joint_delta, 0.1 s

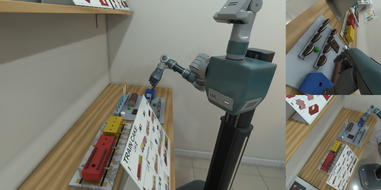R joints -48 29 87 100 98 -102 -102, 105 -569 114, 28 -23 -93, 64 77 0, 50, tips 15 4 125, 15 94 126, 6 43 74, -9 40 66, -21 39 60. Torso joints 702. Base. Camera 707 475 615, -40 -81 -43, -90 43 3

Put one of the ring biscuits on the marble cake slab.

R472506443534509456581487t500509500i500489500m500500500l500500500 B500500500
